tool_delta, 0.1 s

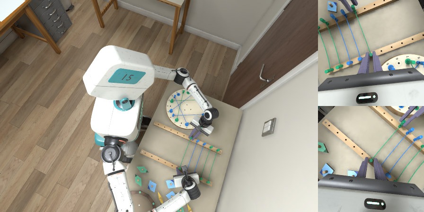R 182 1131 29, -6 92 38, 99 0 15, 23. L 267 1132 225, -23 92 -31, -80 0 60, 13. Base. Camera 1184, 4 93 36, 100 -5 0

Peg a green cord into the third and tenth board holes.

R500500500500500500477 L500500500500500500487 B500500500
